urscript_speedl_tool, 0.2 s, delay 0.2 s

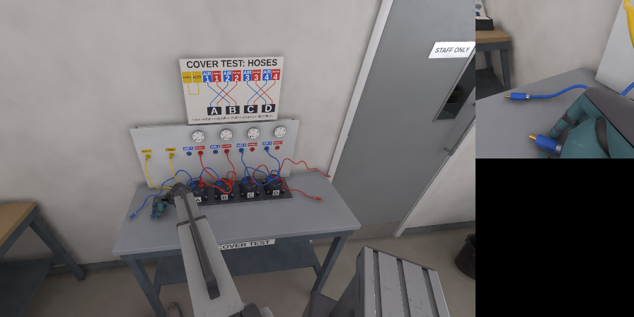R -412 831 702, -39 86 -32, -64 -1 77, 8, tips 15 29 121, 15 66 123, 6 36 87, -9 32 79, -18 32 70. Base. Head -64 35. Camera 1696, 0 58 82, 100 0 0

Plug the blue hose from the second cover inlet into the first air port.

speedl(in_tool([-0.003, 0.003, 0.005, -0.01, 0.21, -0.03]), a=5)
rq_move(234)
set_thumb([0.000, 0.000, 0.000])
set_index([0.000, 0.000, 0.000])
set_middle([0.000, 0.000, 0.000])
set_ring([0.000, 0.000, 0.000])
set_little([0.000, 0.000, 0.000])
set_base([0.000, 0.000, 0.00])
set_head([0.00, 0.00])
